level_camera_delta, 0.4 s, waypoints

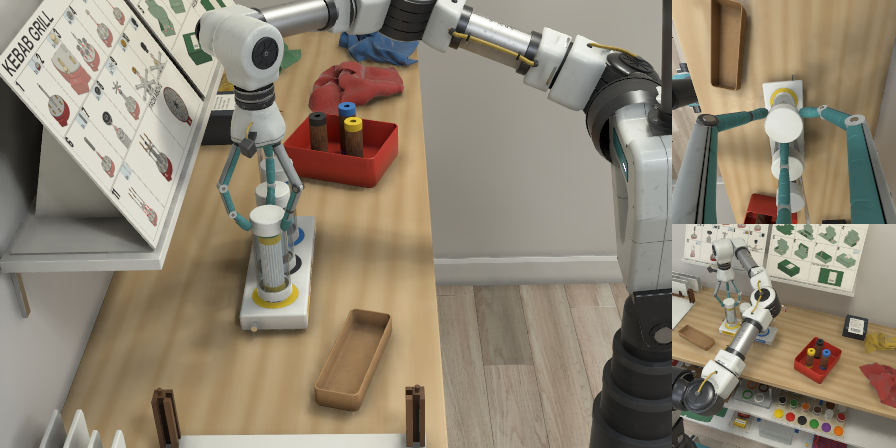R -151 853 1341, 0 100 0, -81 0 59, 55, tips 0 -34 200, 29 16 199, -29 18 199. Base. Camera 1042, -3 54 84, 100 5 0

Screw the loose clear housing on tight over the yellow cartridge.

R500500500500592500483t500515496i482491495m518489495 B500500500
